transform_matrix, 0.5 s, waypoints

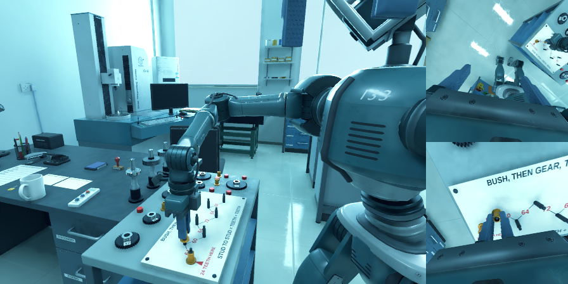R 461 -116 53, 0 1 -100, -43 -90 0, 15. L 341 239 492, 0 0 -100, 0 -100 0, 110. Base. Camera 462 427 445, -14 -96 -26, -99 14 0
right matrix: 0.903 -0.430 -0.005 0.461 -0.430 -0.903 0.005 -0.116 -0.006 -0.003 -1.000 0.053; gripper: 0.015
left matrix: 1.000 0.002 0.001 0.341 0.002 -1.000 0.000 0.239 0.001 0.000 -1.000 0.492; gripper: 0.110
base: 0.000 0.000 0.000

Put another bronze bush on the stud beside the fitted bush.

right matrix: 0.903 -0.430 -0.003 0.461 -0.430 -0.903 0.006 -0.116 -0.006 -0.004 -1.000 0.038; gripper: 0.000
left matrix: 1.000 0.001 0.001 0.341 0.001 -1.000 0.000 0.240 0.001 0.000 -1.000 0.491
